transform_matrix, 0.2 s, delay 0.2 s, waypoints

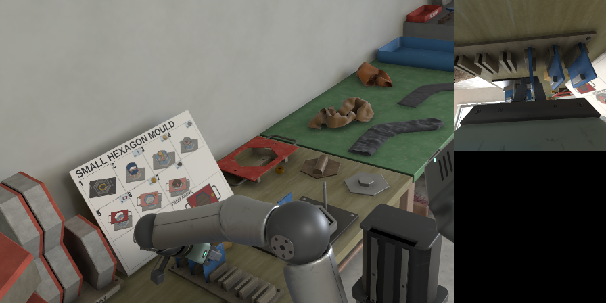R -94 -446 875, -68 0 -73, 0 -100 0, 13. Base. Camera 560 288 1660, -63 -62 -46, -65 75 -11
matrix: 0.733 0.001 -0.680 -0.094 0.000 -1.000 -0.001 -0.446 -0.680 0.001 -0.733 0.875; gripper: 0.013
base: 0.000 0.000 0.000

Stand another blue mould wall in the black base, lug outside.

matrix: 0.733 0.001 -0.680 -0.094 0.000 -1.000 -0.001 -0.446 -0.680 0.001 -0.733 0.905; gripper: 0.000
